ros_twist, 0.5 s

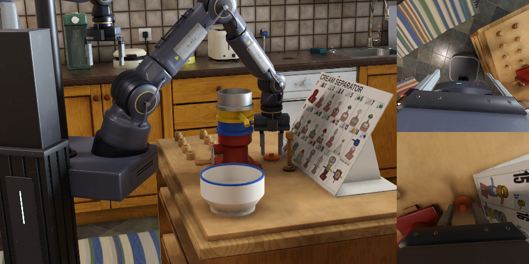R 360 -530 824, 0 0 -100, 26 -97 0, 44. L 374 49 1107, 0 0 -100, 0 -100 0, 110. Base. Camera -1249 -820 1328, 92 31 -26, 31 -95 -4

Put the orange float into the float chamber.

right_twist: {linear: {x: 0.000, y: 0.000, z: -0.006}, angular: {x: 0.00, y: 0.00, z: 0.00}}
right_gripper: {position: 0.011}
left_twist: {linear: {x: 0.000, y: 0.000, z: 0.000}, angular: {x: 0.00, y: 0.00, z: 0.00}}
left_gripper: {position: 0.110}
cmd_vel: {linear: {x: 0.000, y: 0.000}, angular: {z: 0.000}}
